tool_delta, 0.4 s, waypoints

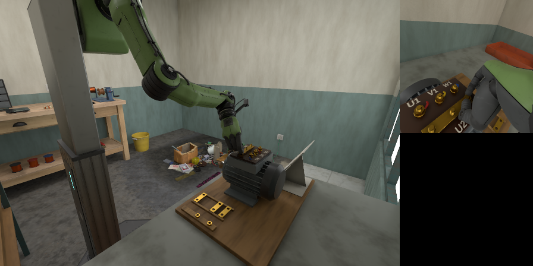R 149 281 602, 34 93 -17, -24 -9 -97, 2, tips 17 34 106, 18 58 108, 6 44 63, -10 43 56. Base. Camera 469, 0 32 95, 100 1 0

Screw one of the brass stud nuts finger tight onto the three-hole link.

R501500499498501505502t500498500i500502500m500500500r500499501 B500500500
